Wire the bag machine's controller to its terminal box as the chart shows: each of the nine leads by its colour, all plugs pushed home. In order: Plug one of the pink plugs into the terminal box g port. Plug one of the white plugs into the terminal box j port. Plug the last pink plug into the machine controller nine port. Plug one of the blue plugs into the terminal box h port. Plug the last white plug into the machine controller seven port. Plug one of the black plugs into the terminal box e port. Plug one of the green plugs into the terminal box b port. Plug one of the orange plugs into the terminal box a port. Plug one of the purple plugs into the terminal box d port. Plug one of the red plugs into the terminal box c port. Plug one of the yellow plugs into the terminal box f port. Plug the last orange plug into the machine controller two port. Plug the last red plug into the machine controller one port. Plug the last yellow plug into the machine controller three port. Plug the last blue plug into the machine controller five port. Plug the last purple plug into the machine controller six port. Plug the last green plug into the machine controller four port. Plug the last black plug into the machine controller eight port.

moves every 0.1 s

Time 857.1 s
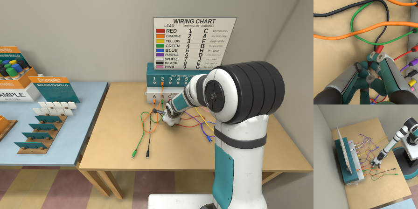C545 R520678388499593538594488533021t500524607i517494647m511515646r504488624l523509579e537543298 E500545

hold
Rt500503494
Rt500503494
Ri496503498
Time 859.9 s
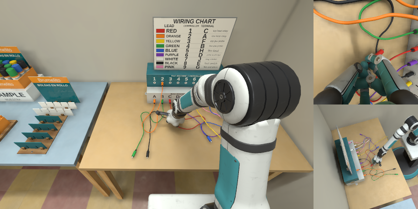C545 R524676386493593537589489545017t500524606i512494647m507511647r504489624l523509579e539542296 E500545

R501499499500499500500m500499499
R501500500500497500500t500503493
R501502500500496500500
R502502500501496500500t500503494
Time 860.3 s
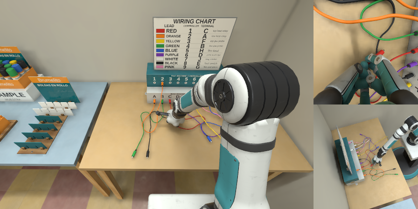C545 R524677386492593536587489548017t500525604i512495647m507511647r504489624l523510579e540542297 E500545

R502501500501496500500
R501500500t500503495
hold
hold
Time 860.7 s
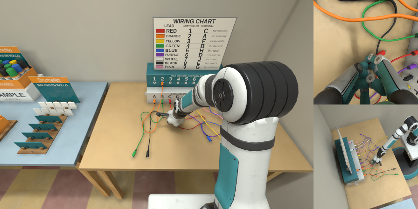C545 R524677386491593537585488551017t500525605i512495647m507512647r504489624l523509579e540542297 E500545

Rt500503494
Ri507499500m505505500
hold
hold
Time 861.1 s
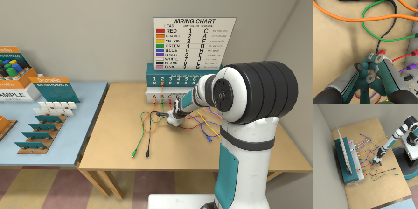C545 R524677386491593537585488551020t500525605i516494647m510514647r504489624l523509579e540542297 E500545

Rt500503494i504499500
Rt500503494
hold
hold
